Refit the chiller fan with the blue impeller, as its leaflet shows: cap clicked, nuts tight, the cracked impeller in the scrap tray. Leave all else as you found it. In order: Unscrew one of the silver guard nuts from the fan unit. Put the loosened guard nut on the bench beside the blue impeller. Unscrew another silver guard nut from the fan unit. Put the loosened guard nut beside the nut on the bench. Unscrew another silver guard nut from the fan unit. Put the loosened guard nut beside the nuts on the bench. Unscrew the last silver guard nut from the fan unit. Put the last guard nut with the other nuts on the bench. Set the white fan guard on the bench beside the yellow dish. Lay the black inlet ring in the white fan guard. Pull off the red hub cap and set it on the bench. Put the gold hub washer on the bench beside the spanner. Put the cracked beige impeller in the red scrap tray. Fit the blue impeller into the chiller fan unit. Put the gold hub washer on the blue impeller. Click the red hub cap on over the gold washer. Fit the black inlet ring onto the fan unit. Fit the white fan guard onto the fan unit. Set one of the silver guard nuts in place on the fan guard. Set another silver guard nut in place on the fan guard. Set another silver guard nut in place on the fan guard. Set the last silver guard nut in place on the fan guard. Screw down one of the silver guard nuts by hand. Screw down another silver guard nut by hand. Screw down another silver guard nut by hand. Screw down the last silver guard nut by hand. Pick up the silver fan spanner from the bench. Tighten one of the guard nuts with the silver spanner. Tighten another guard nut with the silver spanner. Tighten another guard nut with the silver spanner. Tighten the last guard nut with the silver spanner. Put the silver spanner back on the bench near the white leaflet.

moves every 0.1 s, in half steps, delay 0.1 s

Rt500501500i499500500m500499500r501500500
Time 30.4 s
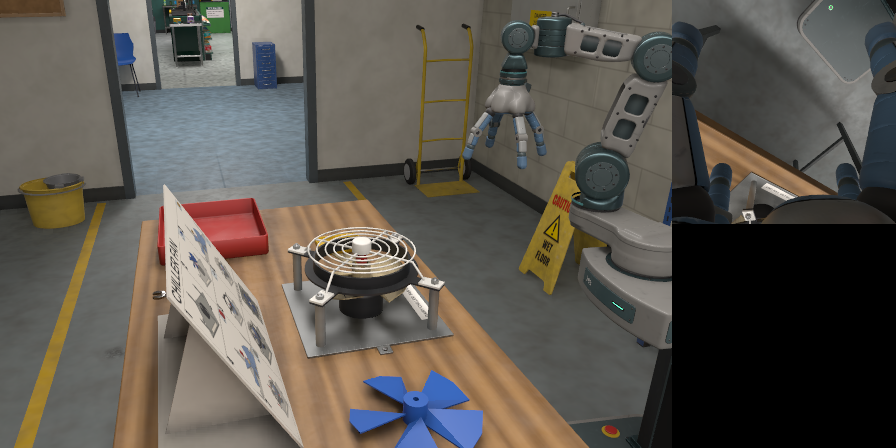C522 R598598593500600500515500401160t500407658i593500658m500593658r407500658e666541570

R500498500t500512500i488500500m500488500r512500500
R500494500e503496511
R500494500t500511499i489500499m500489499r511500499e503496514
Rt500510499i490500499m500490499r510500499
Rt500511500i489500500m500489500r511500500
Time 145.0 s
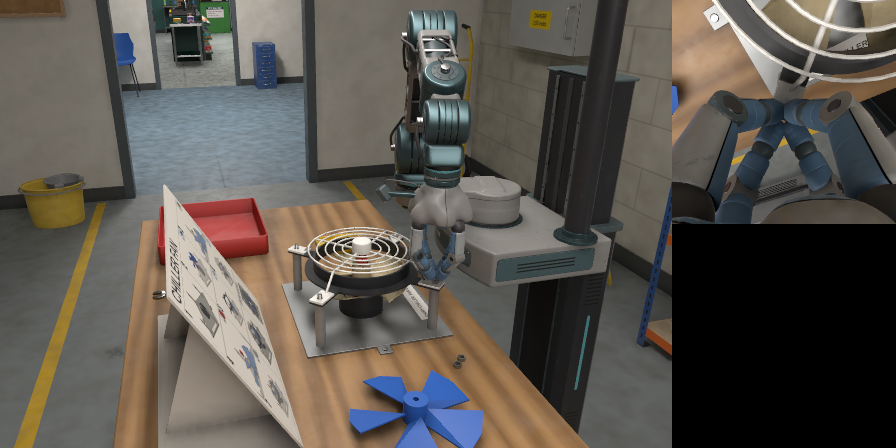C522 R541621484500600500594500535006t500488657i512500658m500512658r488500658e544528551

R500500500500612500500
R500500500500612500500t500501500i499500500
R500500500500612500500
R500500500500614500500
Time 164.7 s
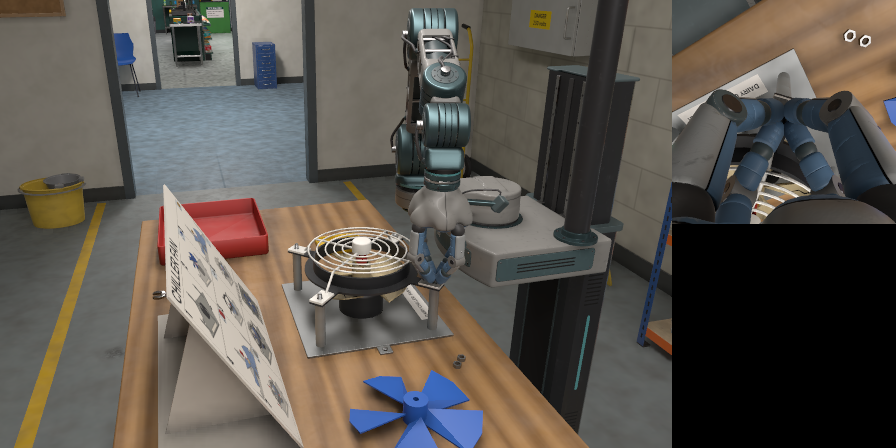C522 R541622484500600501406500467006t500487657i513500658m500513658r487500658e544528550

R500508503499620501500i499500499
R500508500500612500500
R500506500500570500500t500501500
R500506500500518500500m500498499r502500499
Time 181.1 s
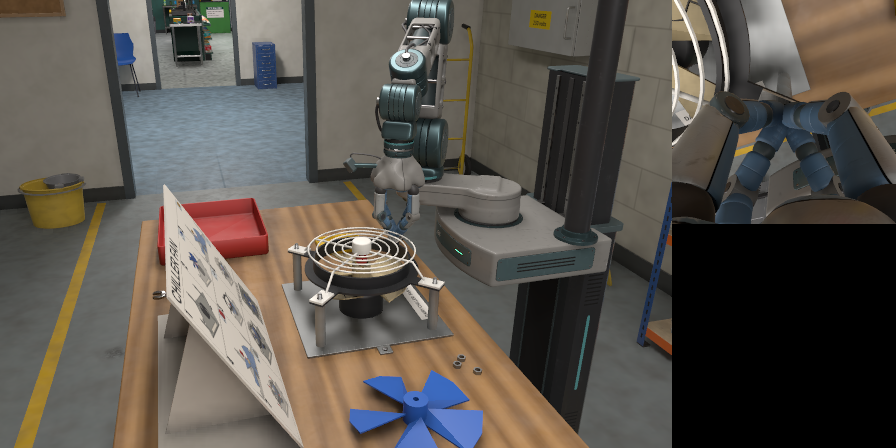C522 R528623535500600500564500577005t500489657i508500656m500513658r492500656e550525595

R500508500500472500500t500501500r498500501
Rt500501500
hold
hold
R500498500500546500500i502500501
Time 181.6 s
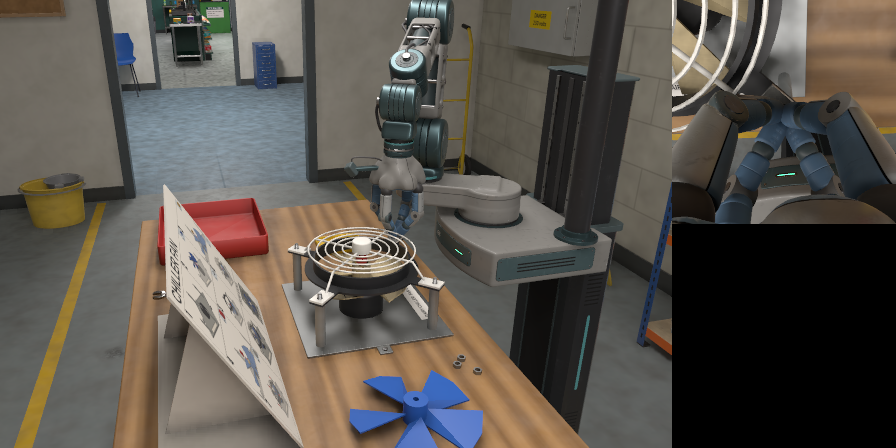C522 R528623535500600500555500584007t500488658i509500656m500514658r490500656e550525595

R500488500500592500500t500502499r499500500
R500488500500612500500t500501499
R500494500500612500500i502500501m500499500r499500501e500496500
R500500500500614500500
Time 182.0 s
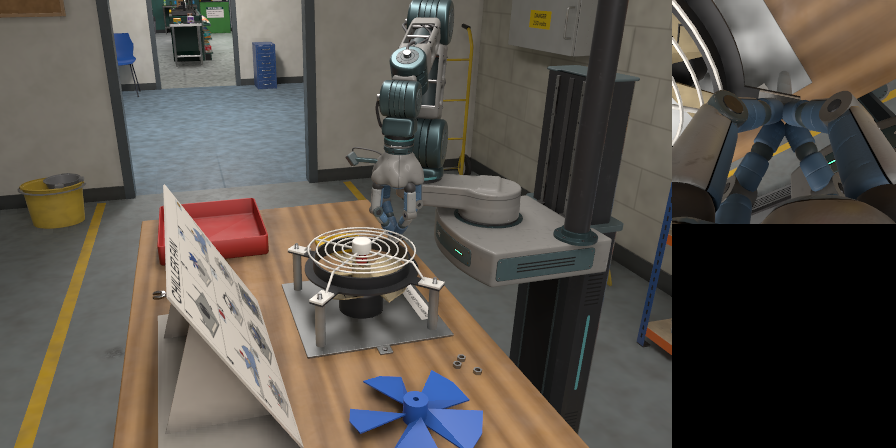C522 R528621535499600500594501535007t500487658i511500657m500513658r488500657e551525596

R500500500500614500500t500501500
R500500500500612500500m500498499
R500500500500612500500
R500500500499612499500
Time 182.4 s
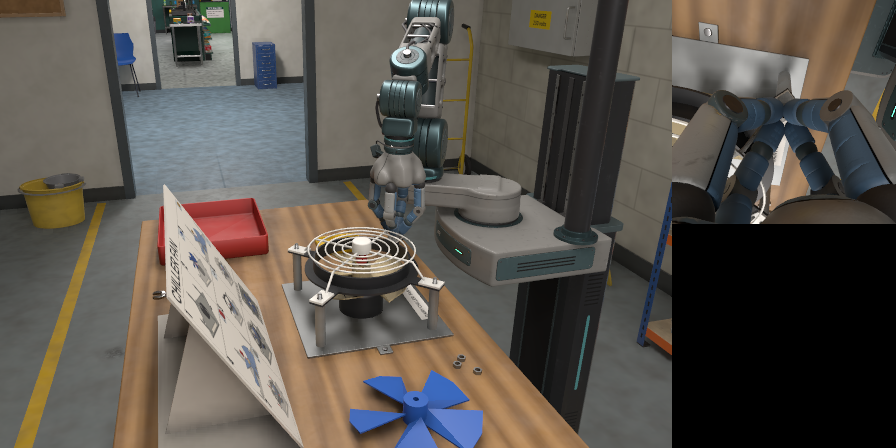C522 R528621535499600500583501445007t500487658i512500657m500513658r488500658e551525596

R500500500499614499500t500501499m500499499
R500500500500614500500
R500500500500612500500
R500500500500612500500e497494497
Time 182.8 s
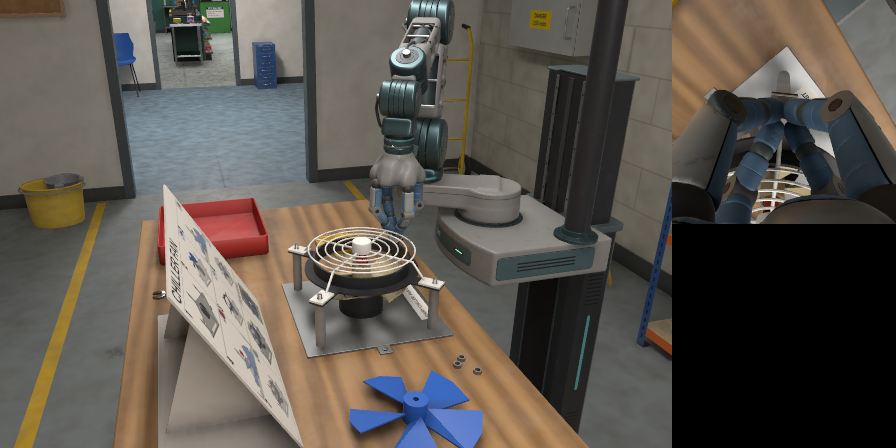C522 R528621535500600500515500401007t500487658i512500658m500513658r488500658e551525596

R500500500500614500500
R500500500500614500500
R500500500500612500500
R500500500500612500500
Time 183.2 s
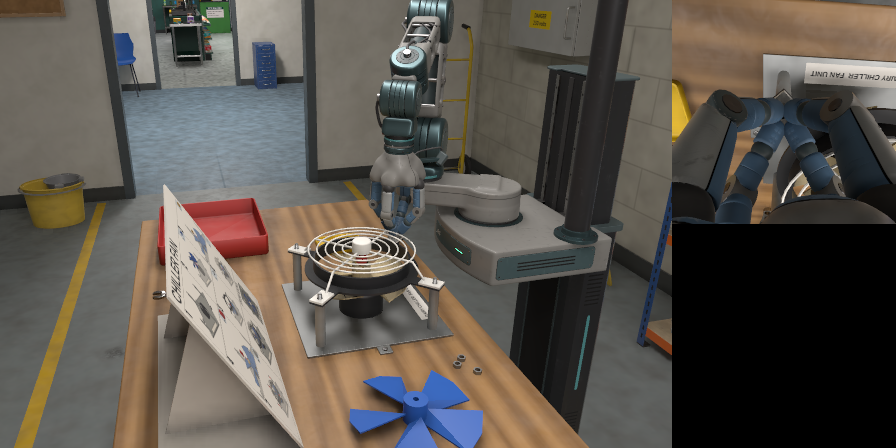C522 R528621535500600501437500422007t500487658i512500658m500513658r488500658e551524596

R499500501497612500500
R500500500497612500500
R501500501500612500500
R500500500500614500500
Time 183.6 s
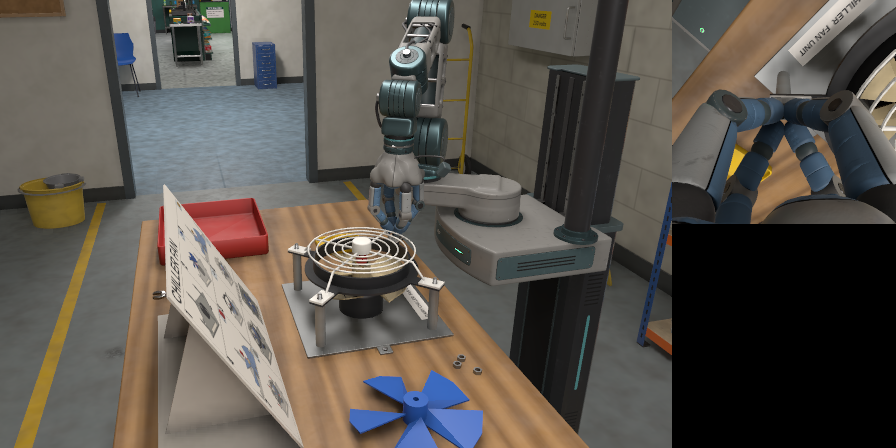C522 R528621535500600500401500484007t500487658i512500658m500513658r488500658e551524596

R499500499500614500500
R500500500500612500500
R500500500500612500500e499496499
R500500500499614501500
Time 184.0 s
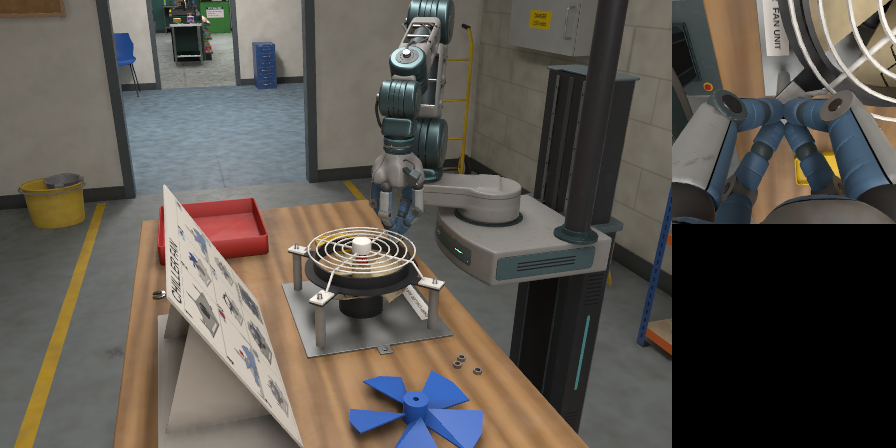C522 R528621535500600501429499570007t500487658i512500658m500513658r488500658e551524595

R501500501499614501500
R500500500500612500500
R500502500500604500500
R500512500500566500500
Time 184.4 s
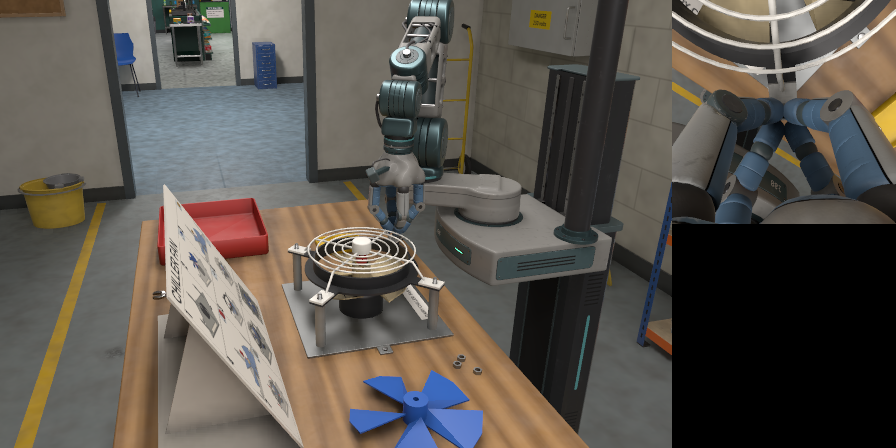C522 R528621535500600500493500600007t500487658i512500658m500513658r488500658e551524596

R500518500500516500500
R500514500500454500500
R500506500500406500500
R500506500500382500500t500501500
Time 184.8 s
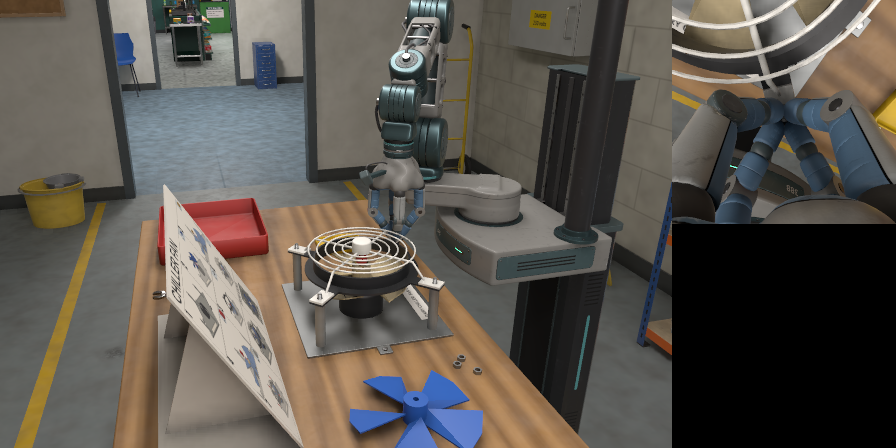C522 R528623535500600500490500599007t500487658i513500658m500513658r488500658e550524594

R500506500500376500500i499500500m500498500
R500506500500374500500t500502500
R500506500501376499500r501500499
R500506500501376499500t500502499
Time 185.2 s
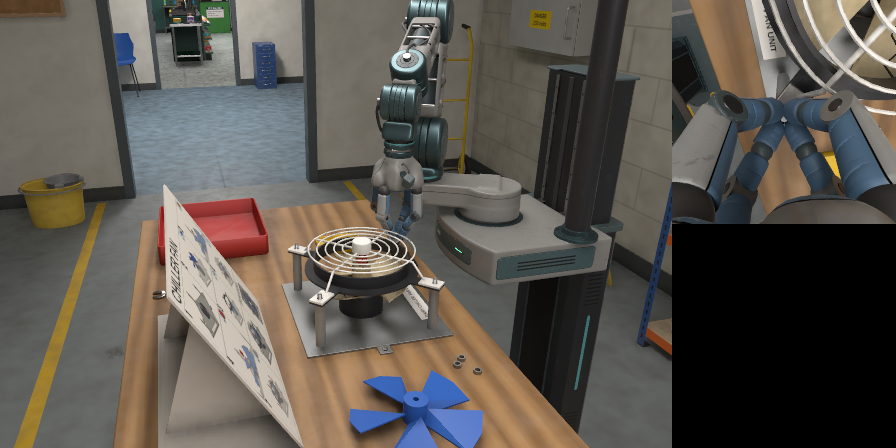C522 R528623535499600500411499545007t500487658i512500658m500513658r487500658e550524595

R500506500500376500500m500497499
R500506500500376500500
R500506500501376499500t500502499
R500506500501376499500r502500500
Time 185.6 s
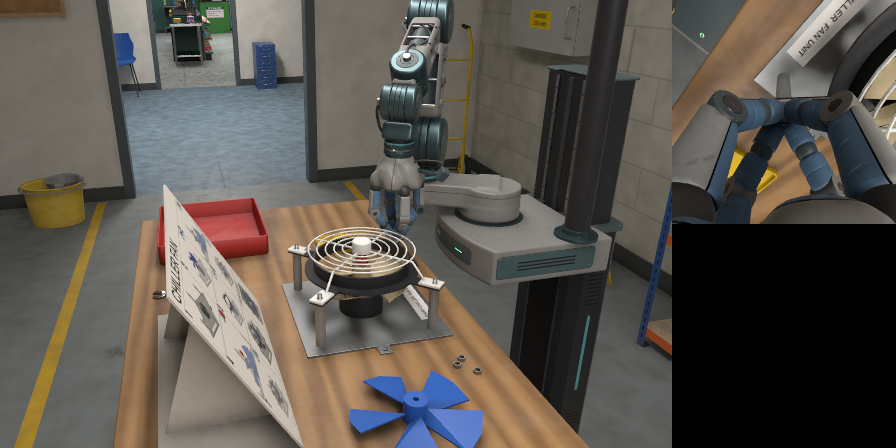C522 R528623535500600500409500458006t500487658i512500658m500513658r487500657e550524595

R500506500500376500500
R500506500500376500500m500497498
R500506500501376501500t500503499r503500499
R500506500501376501500i499500499m500496498
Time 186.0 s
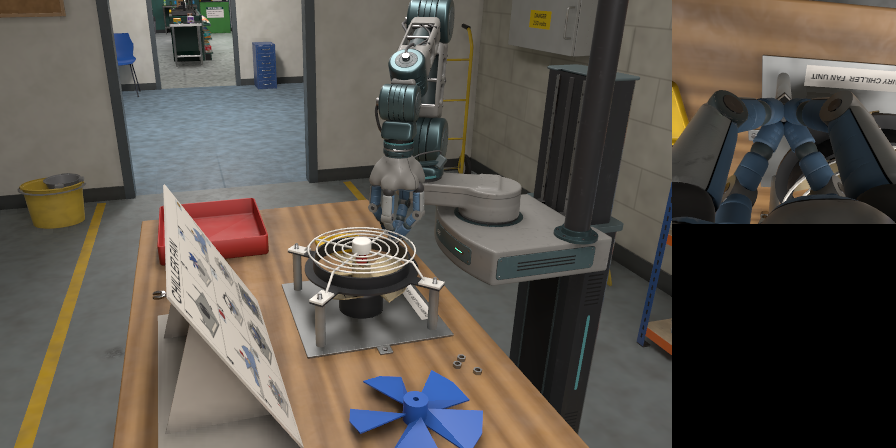C522 R528623535500600500477500403006t500487658i512500658m500513658r487500658e550524595

R500506500501376499500
R500506500501376499500t500503498
R500506500500376500500
R501506499500376500500
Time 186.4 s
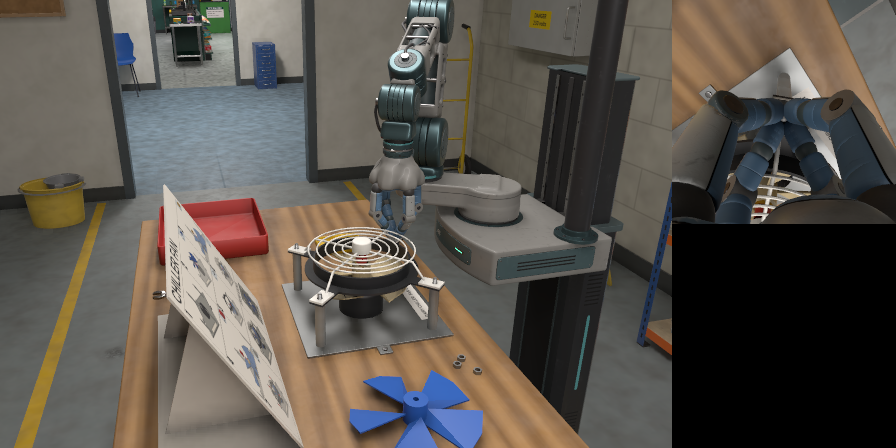C522 R528623535500600500552500415006t500488658i513500657m500513658r488500658e550524595

R501506499501376501500i498500500
R500506500501376501500
R500506500500376500500r503500499
R500506500500376500500
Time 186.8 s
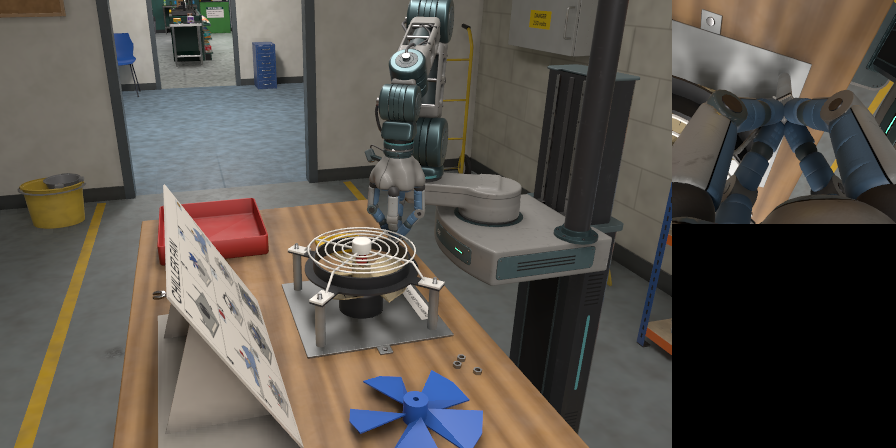C522 R528623535500600500600500499006t500488657i513500658m500512658r488500658e550524595

R500506500500376500500t500504499m500496498
R500506500500376500500i497500499
R500506500500384500500r503500498
R500506500500426500500
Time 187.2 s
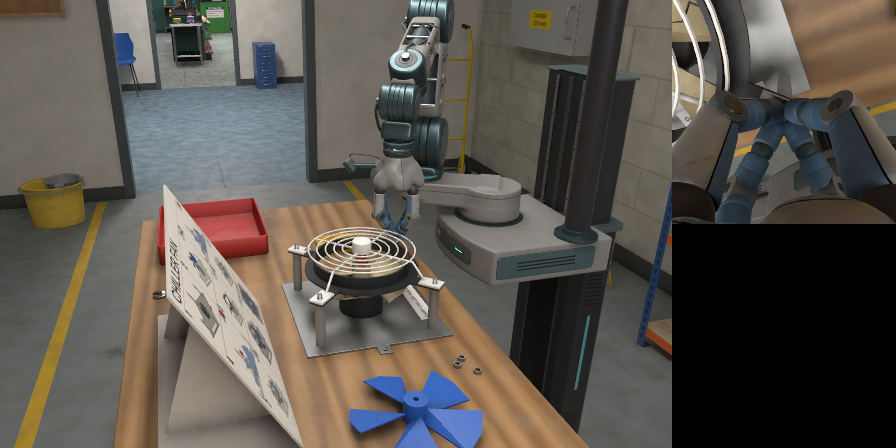C522 R528623535500600500572500569005t500488658i513500658m500512657r488500658e550524595

R500506500500470500500
hold
Rm500495499
hold
R500500500500524500500
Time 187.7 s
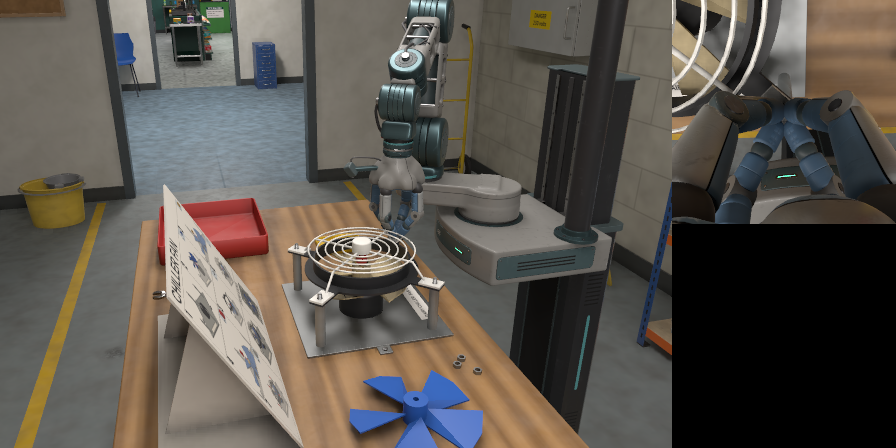C522 R528623535500600500555500584005t500488658i513500658m500512657r488500657e550524595

R501490499500568500500t500503498i497500498m500495498r503500499
R501486499500600500500
R500492500500612500500t500500499i499500499m500498498r501500500e499496501
R500498500500614500500t500499500m500500499r500500501e497494497
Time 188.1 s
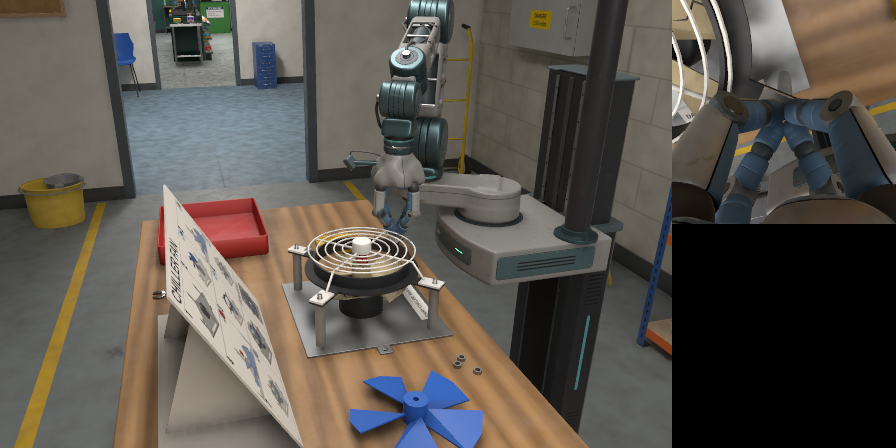C522 R528621535500600500590500545003t500489657i512500657m500511658r488500657e551524596

R499500501500614500500i499500500
R500500500500612500500
R500500500500612500500i499500500r501500499
R500500500500612500500
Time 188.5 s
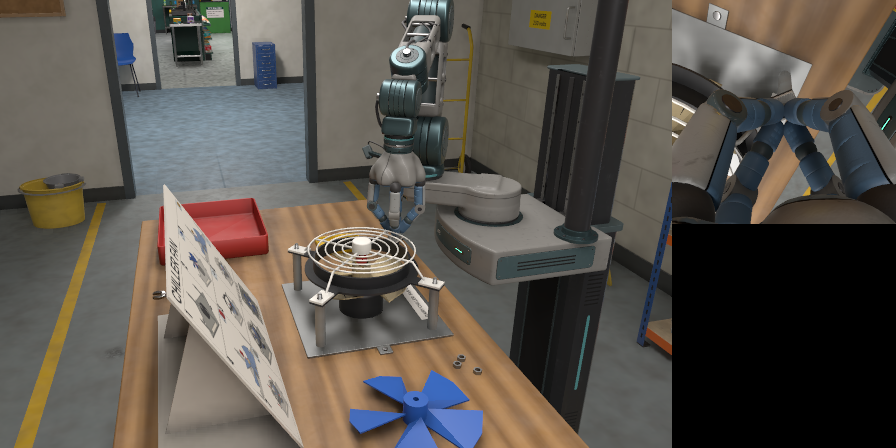C522 R528621535499600500593501463006t500487657i513500658m500512657r487500658e551524596

R500500500499614499500
R500500500499614499500
R500500500500612500500
R500500500500612500500
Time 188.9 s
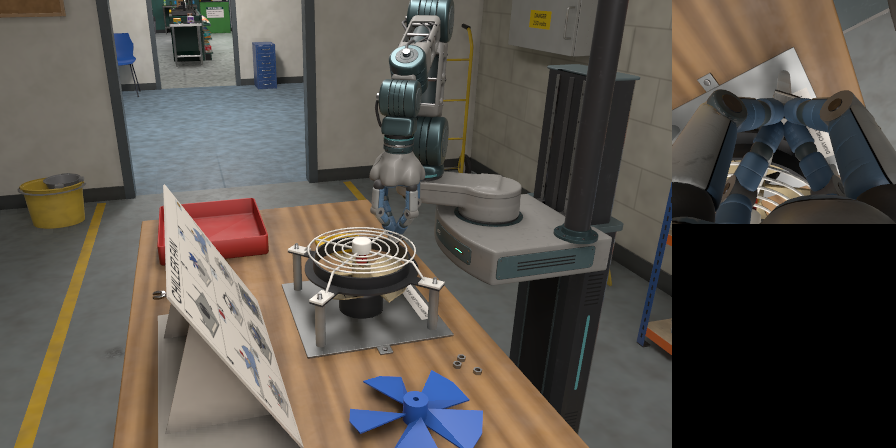C522 R528621535500600500535500406006t500487657i513500658m500512657r487500658e551524596

R500500500500612500500
R500500500500612500500
R500500500500614500500
R500500500499614499500
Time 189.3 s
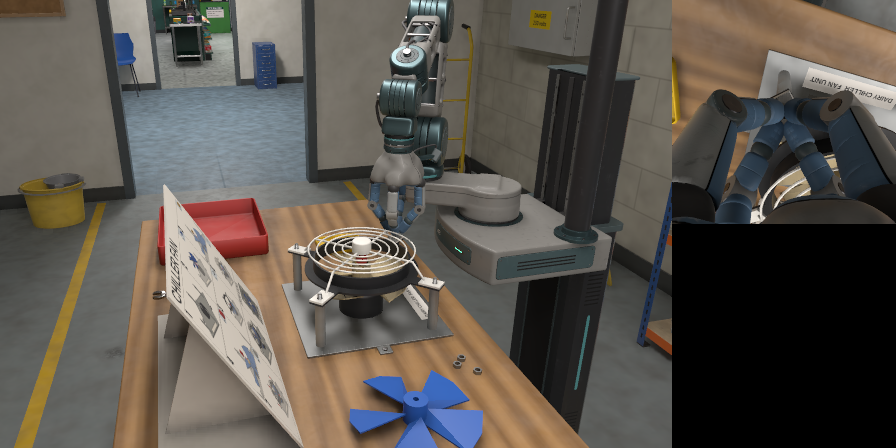C522 R528621535499600500455500411006t500487657i513500658m500512657r487500658e551524596

R500500500499612499500
R500500500500612500500
R500500500500612500500
R500500500500614500500
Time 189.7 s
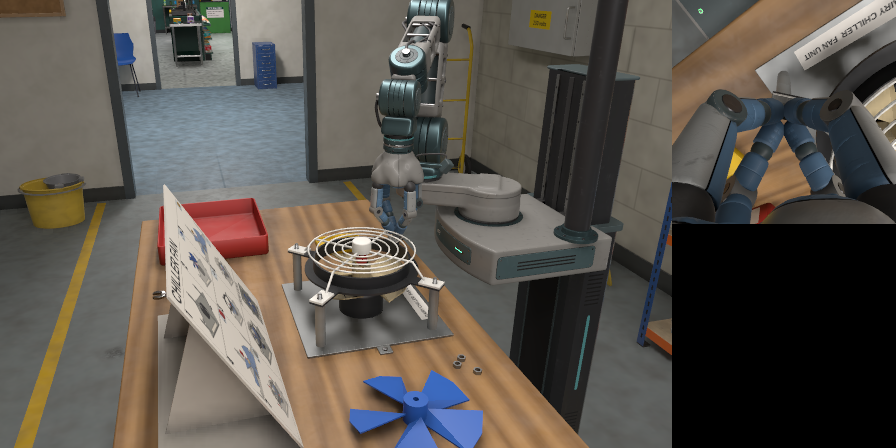C522 R528621535500600500403500474006t500487657i513500658m500512657r487500658e551524596

R500500500500614500500
R500500500499612501500
R500500500499612501500
R501500501500614500500e497492497
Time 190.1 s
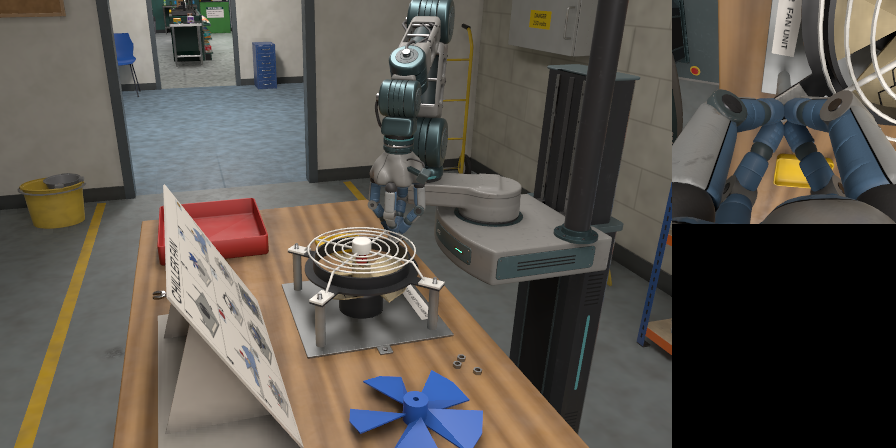C522 R528621535499600500416500554006t500487657i513500658m500512657r487500658e551524596

R500500500500614500500
R500500500500612500500
R500500500499612501500
R500506500500588500500
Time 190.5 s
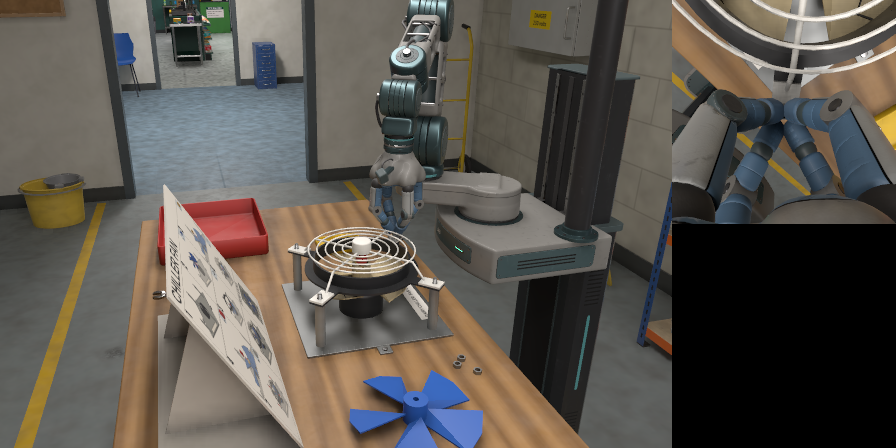C522 R528621535500600500484500599006t500487657i513500658m500512657r487500658e551523595

R500516500500544500500
R500518500500484500500
R500510500500426500500
R500506500500390500500
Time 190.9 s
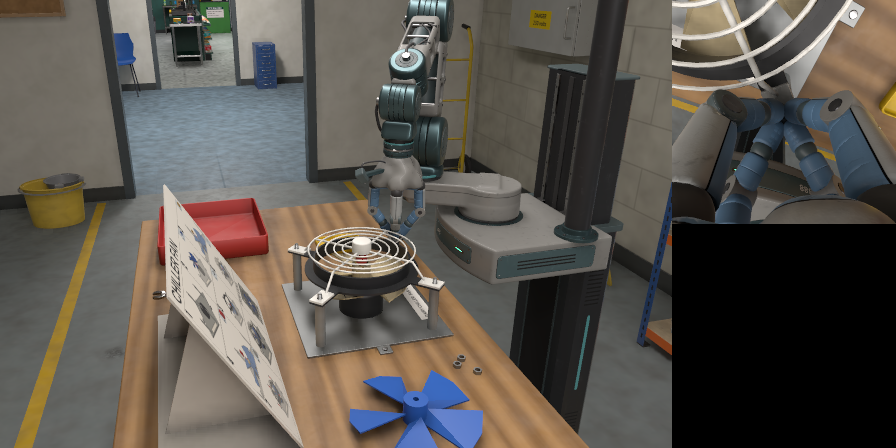C522 R528623535500600500499500600006t500487657i513500658m500512657r487500658e550523594

R500506500500378500500t500501500
R500506500500376500500m500499500
R500506500501374499500
R500506500501374499500
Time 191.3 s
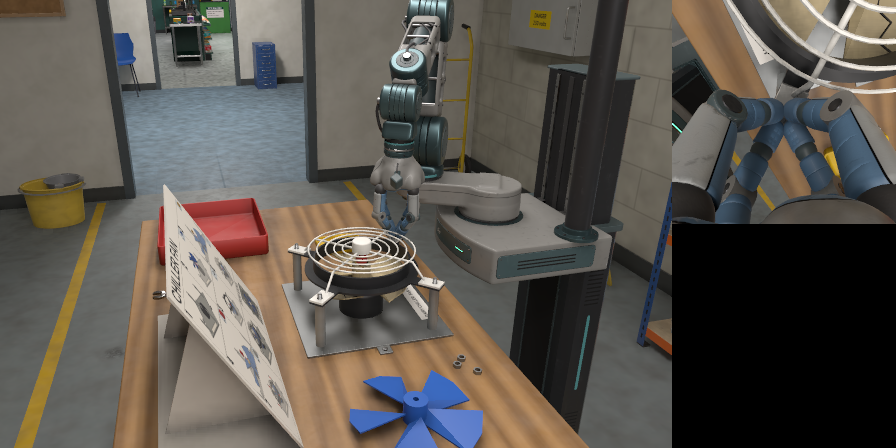C522 R528623535499600500431499572006t500487657i513500658m500512657r487500658e550523595

R500506500501376499500i499500499m500499500
R500506500500376500500r502500499
R500506500500376500500t500502500m500498500
R500506500501376499500i498500499r503500499
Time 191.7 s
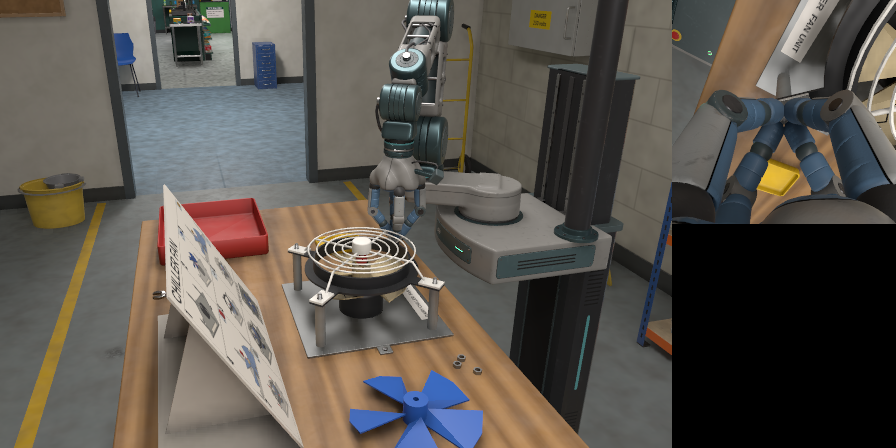C522 R528623535499600500402499479007t500487658i513500657m500513658r487500658e550523595

R500506500501376499500
R500506500500376500500
R500506500500376500500m500497499
R500506500500376500500t500502499r504500499
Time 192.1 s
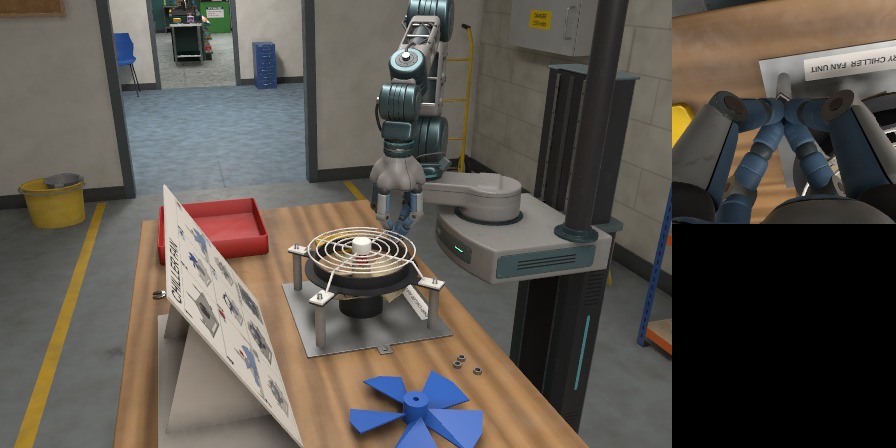C522 R528623535500600500456499410007t500487658i513500657m500513658r487500658e550523595

R499506499503376500500
R499506499501376501500
R501506499500376500500t500502499
R500506500500376500500i497500499m500497498
